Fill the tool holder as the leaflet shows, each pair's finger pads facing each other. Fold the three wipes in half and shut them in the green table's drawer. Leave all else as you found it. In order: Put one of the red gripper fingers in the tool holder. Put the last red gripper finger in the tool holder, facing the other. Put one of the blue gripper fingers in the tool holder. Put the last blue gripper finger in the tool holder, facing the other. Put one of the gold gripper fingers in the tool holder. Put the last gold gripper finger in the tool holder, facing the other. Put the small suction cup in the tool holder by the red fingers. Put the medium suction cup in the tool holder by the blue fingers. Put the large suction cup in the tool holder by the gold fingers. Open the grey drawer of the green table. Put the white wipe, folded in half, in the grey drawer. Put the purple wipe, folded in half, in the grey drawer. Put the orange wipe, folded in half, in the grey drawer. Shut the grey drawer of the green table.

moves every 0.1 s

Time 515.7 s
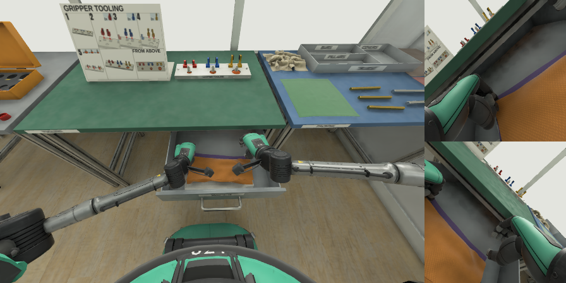C555 R534623324499596527479473594029t515525624i521569625m504569625r488569621l473571609e616553263 L479642327500596527491527404000t521456580i517453624m506457575r490460567l478462560e403587248 E497546

L499492501e497496504
L499492501
L500492501
L501492500i500498501
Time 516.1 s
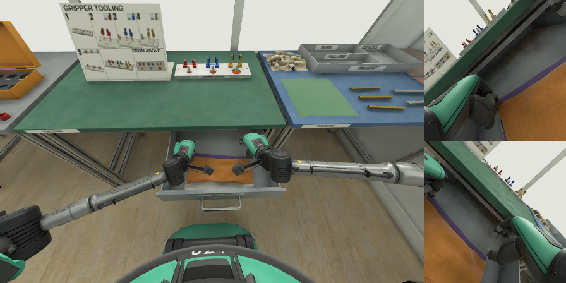C555 R534623324499596527479473594029t515525624i521569625m504569625r488569621l473571609e616553263 L479639327500596527491527404000t521456580i518455624m506457575r490460567l478462560e402585249 E497546

L500492501
L500492501
L500494501
L500496500i499499500
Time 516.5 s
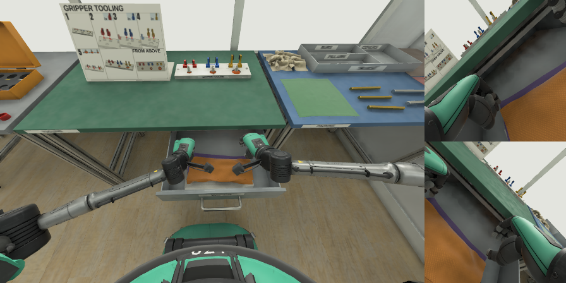C555 R534623324499596527479473594029t515525624i521569625m504569625r488569621l473571609e616553263 L479636328500596527491527404000t521456580i518453624m506457575r490460567l478462560e402585250 E497546

L500497500
hold
hold
Li500498501
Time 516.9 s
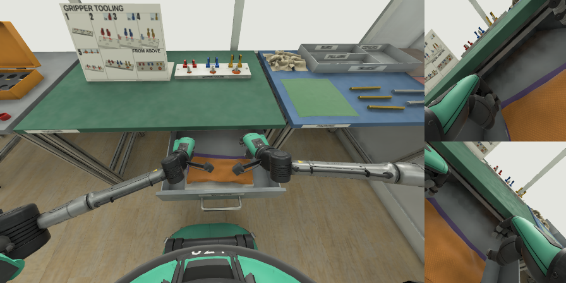C555 R534623324499596527479473594029t515525624i521569625m504569625r488569621l473571609e616553263 L479635328500596527491527404000t521456580i518454624m506457575r490460567l478462560e402585250 E497546

hold
R500497500 L499495499
R500494500 L499490497
R500491500 L499483496
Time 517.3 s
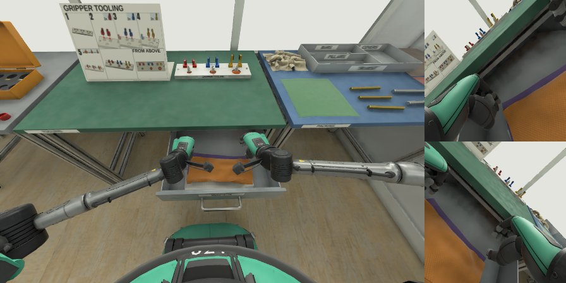C555 R534621323499596527479473594029t515525624i521569625m504569625r488569621l473571609e617552263 L478632327500596527491527404000t521456580i518452624m506457575r490460567l478462560e401584249 E497546

R500489500 L498478495
R500487501 L497476493499500500500
R501487502498501500500 L497476492497500500500e492490504
R501488503497502500500 L496476492495500500500
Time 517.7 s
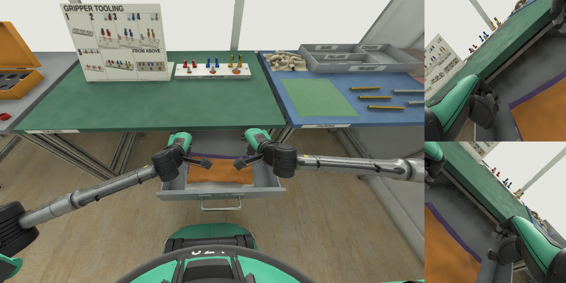C555 R534616324499597525480475595029t515525624i521569625m504569625r488569621l473571609e617550263 L477622324500597525491525403000t521456580i518452624m506457575r490460566l478462560e398581250 E497546

R500488503497502500500 L496477492494501500500
R500487502 L496477491494500500500
R500488502498501501500 L496477492494500500500
R500490502498501501500 L496481493495500500500
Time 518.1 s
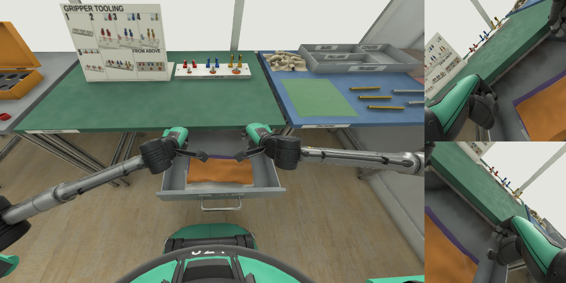C555 R534612325499597523482478596029t515525624i521569625m504569625r488569621l473571609e618548263 L476613320500598518491518402000t521456580i518452624m506457575r490460566l478462560e395578252 E497546

R500492501498501500500 L497486495496500500500
R500496500 L499492497
hold
hold
hold
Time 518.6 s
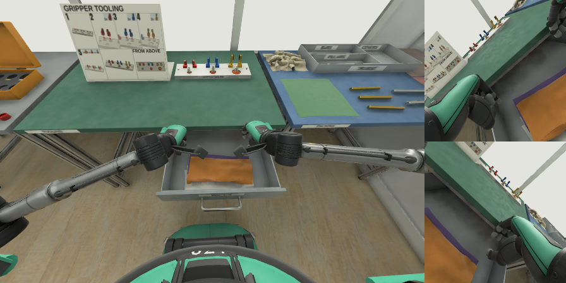C555 R534610325499598521483479596029t515525624i521569625m504569625r488569621l473571609e618547263 L475610319500599514491514401000t521456580i518452624m506457575r490460566l478462560e394576252 E497546

B497500500
B486500500
R500499499 B470500500
B457500500
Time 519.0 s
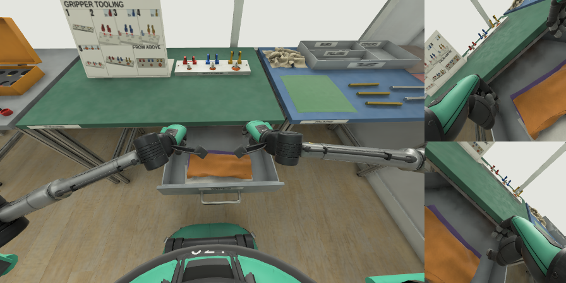C556 R534610324499598520483480597029t515525624i521569625m504569625r488569621l473571609e618547261 L475610318500599513491513401000t521456580i518452624m506457575r490460566l478462560e395576250 E497546

B449500500
B449500500
B456500500
B468500500
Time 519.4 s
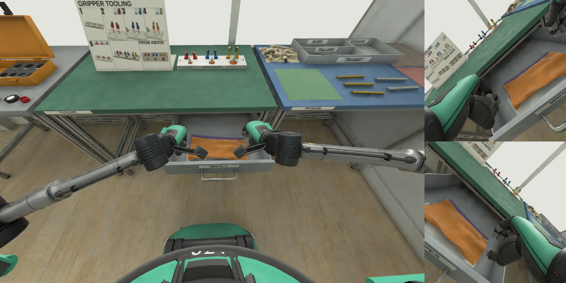C555 R534609326499598521483479596029t515525624i521569625m504569625r488569621l473571609e618548266 L475610319500599515491515401000t521456580i518452624m506457575r490460566l478462560e394577255 E497546

B484500500
hold
hold
hold
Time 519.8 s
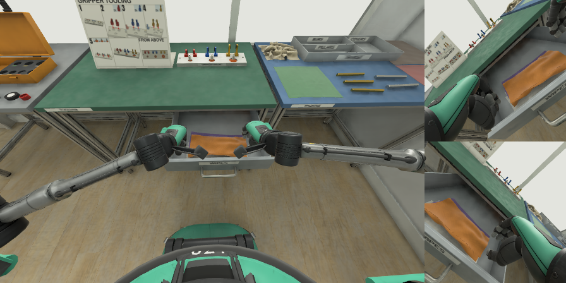C556 R534610325499598521483480596029t515525624i521569625m504569625r488569621l473571609e618547262 L475610318500599514491514401000t521456580i518452624m506457575r490460566l478462560e395576251 E497546

hold
L500498498
hold
hold
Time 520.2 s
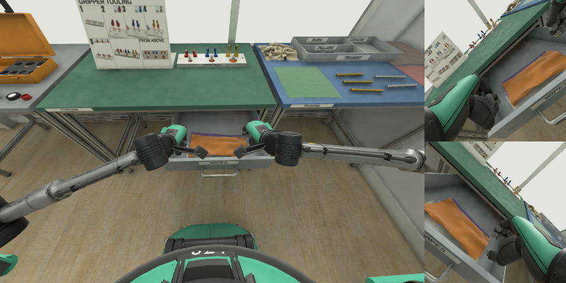C555 R534610325499598521483479596029t515525624i521569625m504569625r488569621l473571609e618547263 L475610319500599514491514401000t521456580i518452624m506457575r490460566l478462560e395576253 E497546

hold
hold
R501501496503502500500t500502500m500498500r500499500l500498500
R501503493507503501500t500508500i500494500m500493500r500493500l500493500
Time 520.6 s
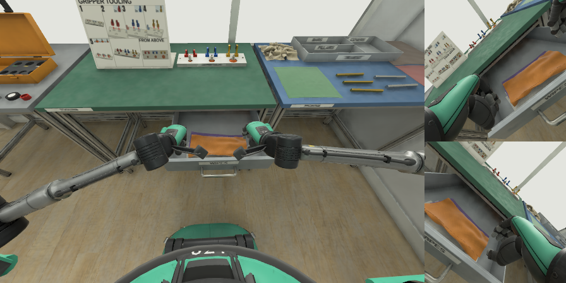C555 R534610324500597524485476596027t515526624i521569625m504568625r488568621l472570609e618548263 L475610319500599514491514401000t521456580i518452624m506457575r490460566l478462560e395576252 E497546

R501506489510505502500t500511500i500489500m500489500r500489500l500489500
R502508486513506503500t500505500m500495500r500495500l500495500
R501508484514507503500t500504500i500495500m500495500r500495500l500496500
R502509482514506503500t500503499m500499500l500498500
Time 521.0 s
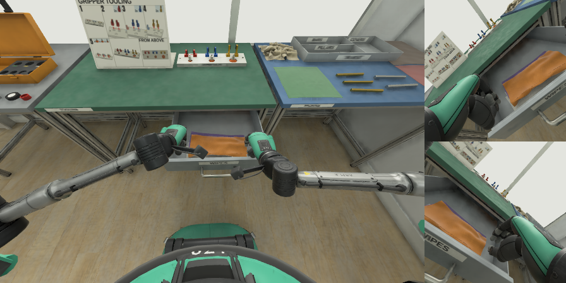C555 R535613319499591542495458591010t515534625i521558625m504559625r487560622l472562609e618553260 L475610319500599514491514401000t521456580i518452624m506457575r490460566l478462560e394576252 E497546

R502509478514503502500t501514495i500495498m500496498
R503510473513501501500t500501500i500499500m500499500
R503510471512500501500t501508497i500495498m500497499
R503512472512500500500t501513494i499492497m500496498e497513494
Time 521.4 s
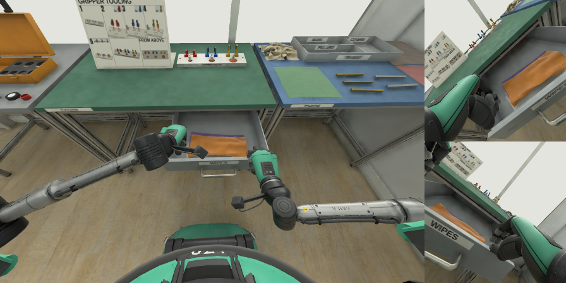C555 R536617309498581558497442581000t516542622i521555624m504557625r487558622l472560609e618559256 L475610319500599514491514401000t521456580i518452624m506457575r490460566l478462560e394576252 E497546

R502518478510500500500t500498501i500501500m501500500
R501524485508500500500t499496502i500502501m500501501
R501527492506500500500t500495503
R500527497505500500500t500497501i500502501m500501501
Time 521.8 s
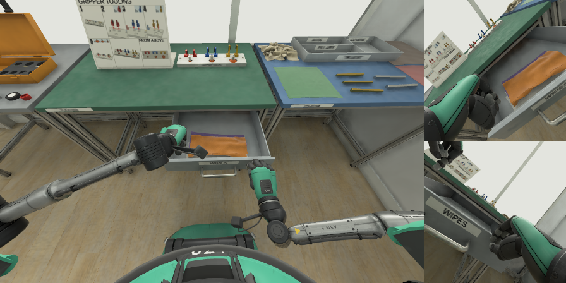C555 R537627304498574567498433574002t515540624i521556625m504557625r487558622l472560609e614566255 L475610319500599514491514401000t521456580i518452624m506457575r490460566l478462560e395576252 E497546

R500522501503500500500t500496501i500501501
R500516502502500500500
R500508502
hold
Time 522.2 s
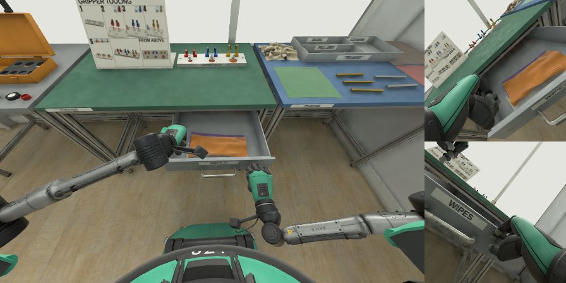C555 R537632304498572570498430572005t515537624i521557626m504557625r487558622l472560609e611571256 L475610319500599514491514401000t521456580i518452624m506457575r490460566l478462560e395576252 E497546

hold
hold
R501500503
R500500506e499498505
R500500508
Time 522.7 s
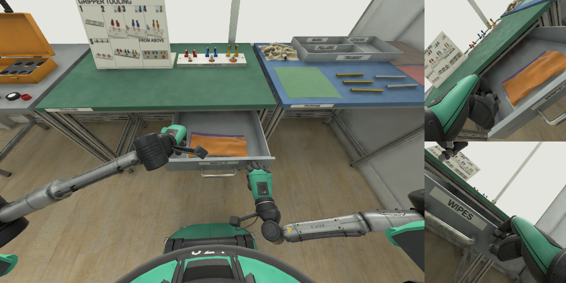C555 R537632306498572570498430572006t515536624i521557626m504557625r487558622l472560609e611570256 L475610319500599514491514401000t521456580i518452624m506457575r490460566l478462560e394576252 E497546

R500500509501500500500
R500500509
R499500509
R499500511
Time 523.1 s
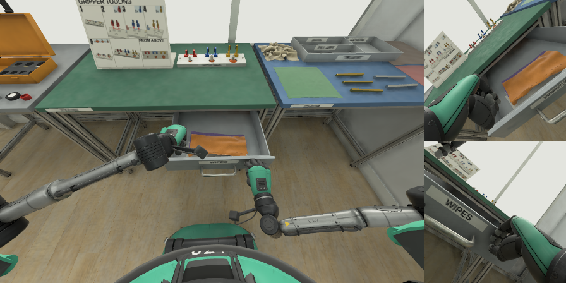C555 R537633309498571570498430571005t515536624i521557626m504555625r487558622l472560609e610570258 L475610319500599514491514401000t521456580i518452624m506457575r490460566l478462560e395576253 E497546

R499500513m499503501
R499500515501500500500
R500500516
R500500517m500504501
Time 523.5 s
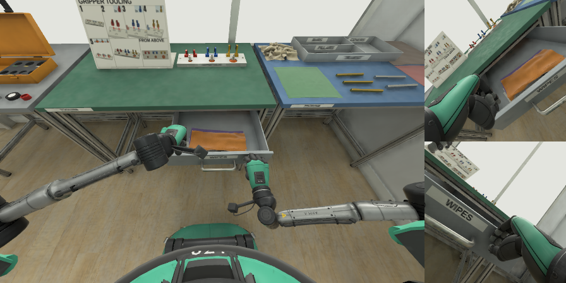C555 R536633316498571571498429571005t515536624i521557626m504555624r487558622l472560609e610570259 L475610319500599514491514401000t521456580i518452624m506457575r490460566l478462560e395576252 E497546

R500500518501500500500m500505502
R500500519e496498508
R500501520m500505502e496498509
R499501519m500505502
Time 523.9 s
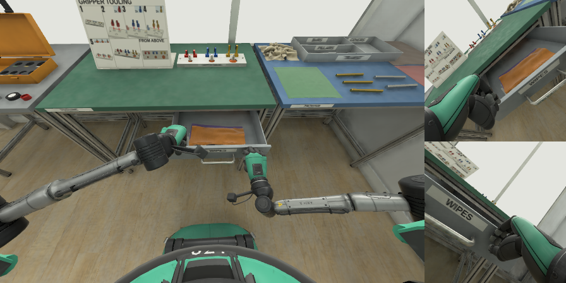C555 R536633324498570572498428570006t515536624i521557626m504557625r487558622l472560609e608570262 L475610319500599514491514401000t521456580i518452624m506457575r490460566l478462560e395576253 E497546

R499500519501500500500
R499500519m500504501
R500500519
R499500519501499500500
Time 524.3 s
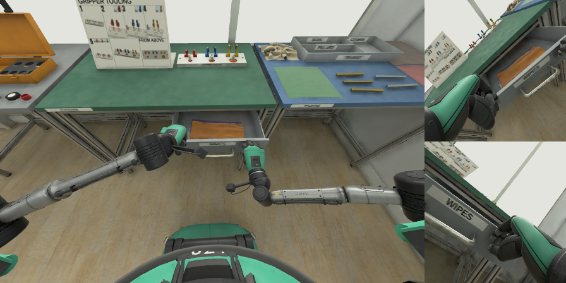C555 R536633332498569572498428569006t515536624i521557626m504558625r487558622l472560609e607570264 L475610319500599514491514401000t521456580i518452624m506457575r490460566l478462560e395576253 E497546

R499500519
R499500519501500500500
R500500518e494499508
R500500518e494498509
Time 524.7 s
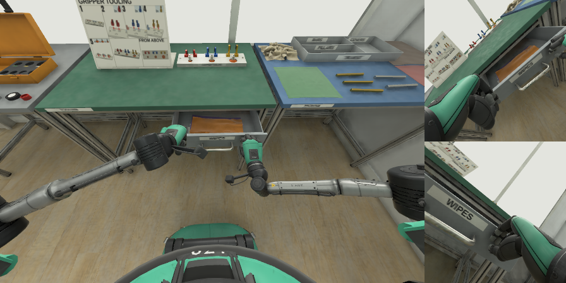C555 R535633340497568573498426568006t515536624i521557626m504558625r487558622l472560609e605570267 L475610319500599514491514401000t521456580i518452624m506457575r490460566l478462560e395576253 E497546

R500500519501500500500
R500501519m499503502
R500501519
R500501519500500500500m499502501
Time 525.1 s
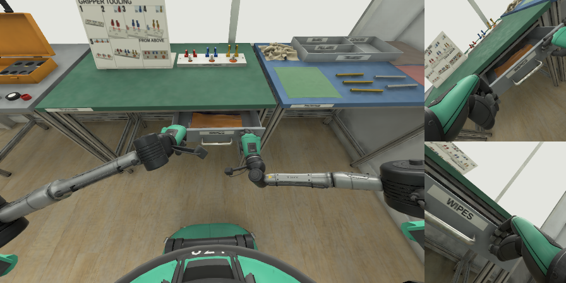C555 R535633348497567574498426567006t515536624i521557626m504559626r487558622l472560609e602570270 L475610319500599514491514401000t521456580i518452624m506457575r490460566l478462560e395576253 E497546

R499500519501500500500
R499500519
R500500518m500502501
R500500518501500500500
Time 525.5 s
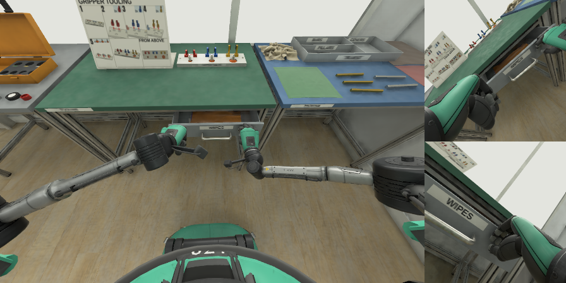C555 R535633356497566575498425566006t515536624i521557626m503558626r487558622l472560609e599571272 L475610319500599514491514401000t521456580i518452624m506457575r490460566l478462560e395576253 E497546

R499501519e492499509
R499501518
R499501517500500500500m501502500
R500500515
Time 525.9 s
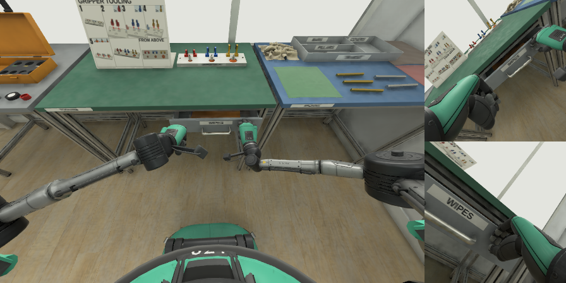C555 R535633363498565576498424565006t515536624i521557626m504558625r487558622l472560609e596571275 L475610319500599514491514401000t521456580i518452624m506457575r490460566l478462560e395576252 E497546

R500500513501500500500
R499500511m500502501
R499500510
R499500509
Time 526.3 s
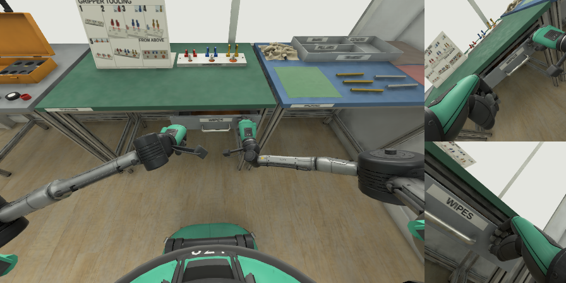C555 R535633368498564576498423564006t515536624i521557626m504557625r487558622l472560609e594571276 L475610319500599514491514401000t521456580i518452624m506457575r490460566l478462560e395576253 E497546

R499500508
R500500507
R500500505
R500500503
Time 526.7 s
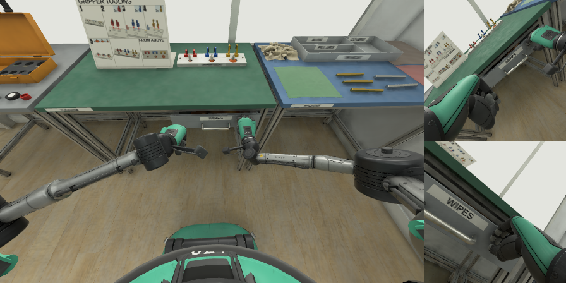C555 R535633370498564576498423564006t515536624i521557626m504557625r487558622l472560609e593572277 L475610319500599514491514401000t521456580i518452624m506457575r490460566l478462560e395576252 E497546

hold
Rm499502501
hold
Rm499503501
R501500502
hold
R500500503
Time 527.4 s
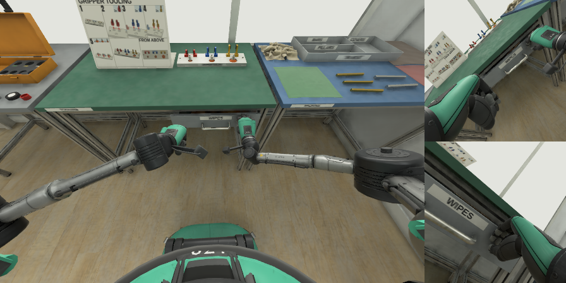C555 R535634370498564576498424564006t515536624i521557626m504557625r487558622l472560609e592572277 L475610319500599514491514401000t521456580i518452624m506457575r490460566l478462560e395576252 E497546

R500500504
R500500505m500502501
R500500505
R500500504
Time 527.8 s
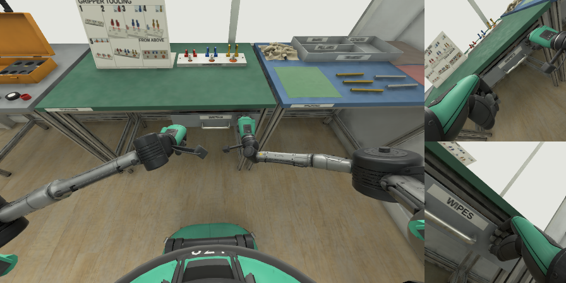C555 R535634372498564576498423564006t515536624i521557626m504557626r487558622l472560609e591572278 L475610319500599514491514401000t521456580i518452624m506457575r490460566l478462560e395576252 E497546

R500500503m501502500
hold
hold
hold
R499500502m500503501
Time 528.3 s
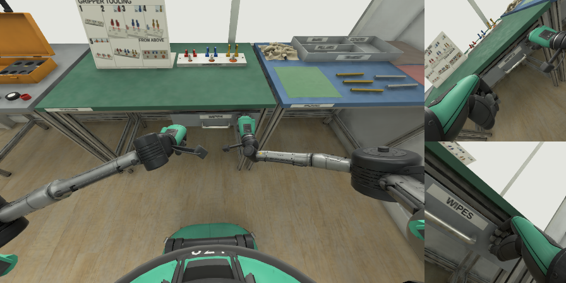C555 R535634373498564576498423564006t515536624i521557626m504557625r487558622l472560609e591572278 L475610319500599514491514401000t521456580i518452624m506457575r490460566l478462560e394576252 E497546

R499500504
hold
Rm499503502
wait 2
R501500503
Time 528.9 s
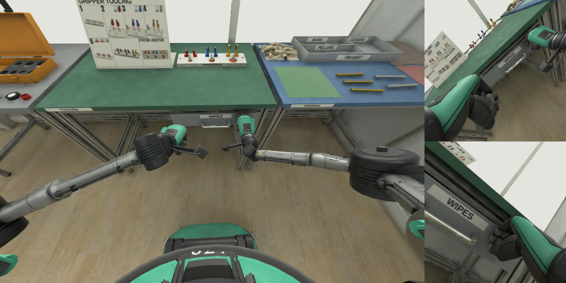C555 R534633373497564577498423564006t515536624i521557626m504557625r487558622l472560609e591572278 L475610319500599514491514401000t521456580i518452624m506457575r490460566l478462560e395576253 E497546

R501500505
Rm500505502
hold
hold
R501501497t500494500i500505500m500514502r500505500l500505500e502497501
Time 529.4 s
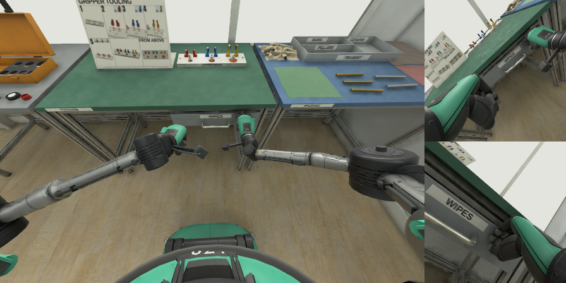C555 R534633374498564577498423564004t515536624i521557626m504554624r487558622l472560609e590572279 L475610319500599514491514401000t521456580i518452624m506457575r490460566l478462560e395576253 E497546

R501501491t500489501i500511500m500518502r500510500l500510500e506496499
R501499482t500484500i500516500m500524500r500516500l500512501e510497495
R502498475499500500500t500483500i500518500m500527498r500518500l499516501
R502497472498500500500t500482500i500518500m500517499r500514500l500519500
